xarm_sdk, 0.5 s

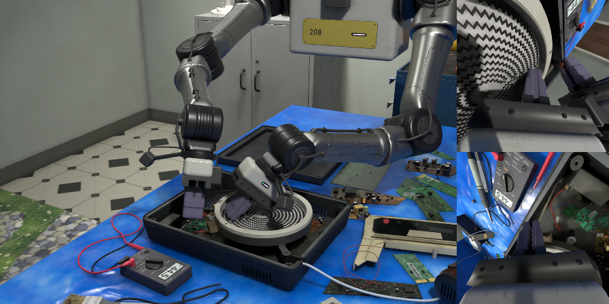R 731 -46 89, 40 10 -91, -71 -59 -38, 4. L 663 4 72, 47 -51 -72, 49 -53 69, 0. Camera 1427 479 566, -78 -49 -38, -52 85 -3
right.set_servo_cartesian([731.0, -45.9, 89.0, -157.1, -9.5, -54.5])
right.set_gripper_position(35)
left.set_servo_cartesian([663.2, 4.1, 72.5, 136.0, 0.0, 42.5])
left.set_gripper_position(0)

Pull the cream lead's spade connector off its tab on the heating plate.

right.set_servo_cartesian([730.0, -44.1, 86.0, -157.0, -9.5, -54.5])
right.set_gripper_position(1)
left.set_servo_cartesian([662.3, 3.5, 72.4, 135.9, 0.0, 42.5])
left.set_gripper_position(45)
